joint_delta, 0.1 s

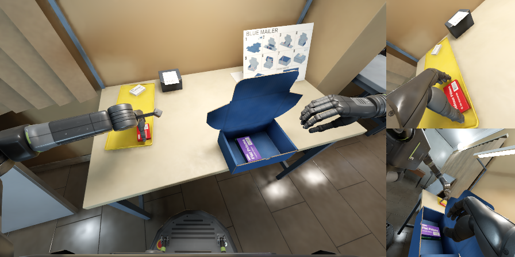R joints 23 63 2 86 134 -98 -70, 379 -359 982, -1 57 -82, 8 82 57, 24, tips 15 27 125, 21 66 125, 4 66 126, -13 67 122, -27 69 109. L joints 73 51 -87 112 35 -77 84, 498 223 811, -1 1 -100, -96 -26 0, 94, tips 15 8 124, 21 -100 126, 4 -102 125, -12 -102 122, -28 -101 104. Torso joints 255. Base. Head 0 49. Camera 105 -1 1336, 60 0 -80, 0 -100 0

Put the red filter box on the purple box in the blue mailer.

R500500500500500500500499t500500500i500500501m500500500r500500500l500500500 L486497496492484510507501t500500500i500498500m500501500r500500500l500500500 B500500500
